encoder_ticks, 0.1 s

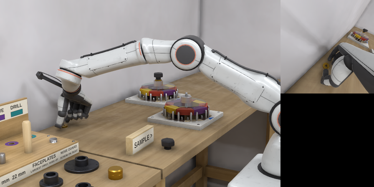R joints -15 54 52 -64 73 90, 886 84 7, 30 7 -95, 30 -95 2, 23, tips 24 35 154, 24 98 156, 9 62 105, -14 57 94, -30 56 85. Torso joints 398. Base. Camera -227 1308 503, 52 -83 -22, -85 -53 -1
1876,2660,2644,1323,2879,3077,23,24,35,154,24,98,156,9,62,105,-14,57,94,-30,56,85,398,0,0,2048

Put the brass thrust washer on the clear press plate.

1877,2657,2656,1323,2868,3088,23,24,35,154,24,98,156,9,62,105,-14,57,94,-30,56,84,398,0,0,2048
